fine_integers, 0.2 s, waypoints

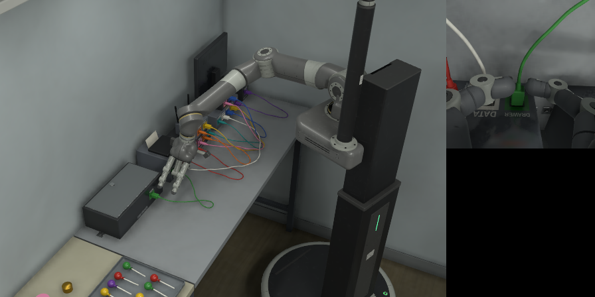R 491 424 46, 11 10 -99, -42 91 5, 11, tips 0 -19 158, 30 125 157, 0 16 160, -30 125 157. Base. Camera -971 1521 1523, 60 -54 -60, -66 -75 1
49061,42436,4579,-6359,29419,1186,1117,0,-1866,15764,3034,12478,15690,0,1582,15979,-3034,12453,15681,0,0,0

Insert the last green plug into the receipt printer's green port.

49049,42394,4656,-6447,29344,1020,1084,0,-1877,15785,3034,12461,15776,0,1571,15984,-3034,12465,15669,3,4,0
